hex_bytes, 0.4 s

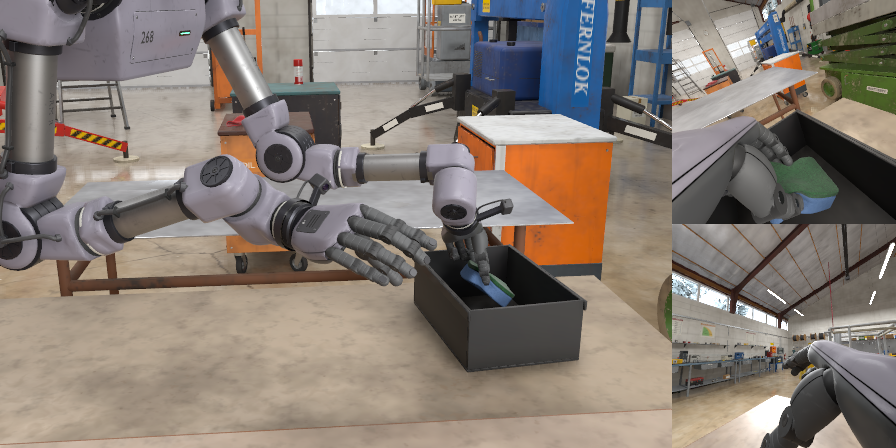R 79 296 815, 81 54 -20, 20 -59 -79, 96, tips 15 -12 123, 26 105 124, 5 106 125, -16 106 122, -40 102 103. L 274 496 1324, 29 96 3, -6 5 -100, 37, tips 15 -16 125, 22 -67 126, 5 -69 127, -11 -40 65, -27 -38 58. Base. Camera 1417, 0 29 96, 100 1 0

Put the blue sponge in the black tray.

800800800800800800000800800800800800800800800800800800800800800800775823A057EE7DF7F7C57800800800800800800800800800800800800800800800800800800
